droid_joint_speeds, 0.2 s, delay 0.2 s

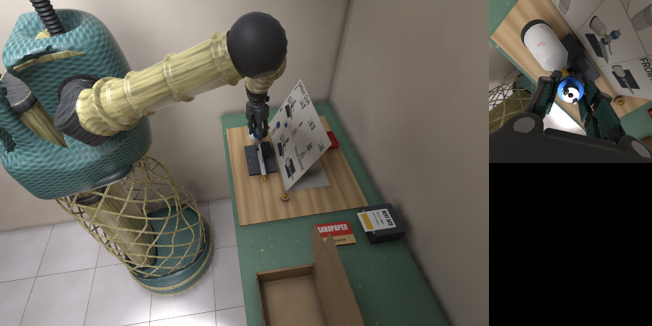R joints 121 28 38 121 -81 -46 -126, 603 -110 192, 0 0 -100, 39 -92 0, 42. Torso joints 836. Base. Camera 320 -926 1014, 16 63 -76, 95 -32 -6

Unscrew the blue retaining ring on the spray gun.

[0.00, 0.00, 0.01, 0.00, 0.00, 0.00, -0.32, 0.49, -0.001, 0.000, 0.000, 0.00]
